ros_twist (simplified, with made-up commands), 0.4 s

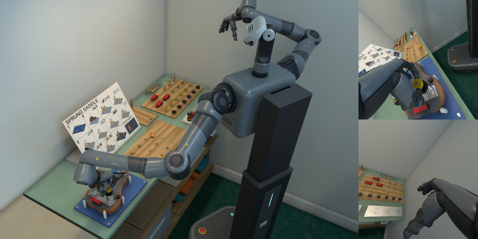R 551 -253 500, 0 0 -100, 100 0 0, 96, tips 17 -13 122, 29 106 123, 6 107 125, -18 107 121. L 173 660 133, -1 0 -100, -59 81 0, 11, tips 17 -28 107, 26 -66 108, 6 -44 65, -13 -41 58. Base. Camera -788 953 1287, 65 -44 -62, -54 -84 3

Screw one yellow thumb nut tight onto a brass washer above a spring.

right_twist: {linear: {x: 0.000, y: 0.000, z: 0.000}, angular: {x: 0.00, y: 0.00, z: 0.00}}
right_gripper: {position: 0.096}
right_thumb: {thumb_x: 0.000, thumb_y: 0.000, thumb_z: 0.000}
right_index: {index_x: 0.000, index_y: 0.000, index_z: 0.000}
right_middle: {middle_x: 0.000, middle_y: 0.000, middle_z: 0.000}
right_ring: {ring_x: 0.000, ring_y: 0.000, ring_z: 0.000}
left_twist: {linear: {x: 0.000, y: -0.002, z: 0.000}, angular: {x: 0.00, y: 0.00, z: 0.00}}
left_gripper: {position: 0.017}
left_thumb: {thumb_x: -0.002, thumb_y: 0.010, thumb_z: 0.003}
left_index: {index_x: 0.000, index_y: -0.007, index_z: -0.001}
left_middle: {middle_x: 0.000, middle_y: 0.000, middle_z: 0.000}
left_ring: {ring_x: 0.000, ring_y: 0.000, ring_z: 0.000}
cmd_vel: {linear: {x: 0.000, y: 0.000}, angular: {z: 0.000}}
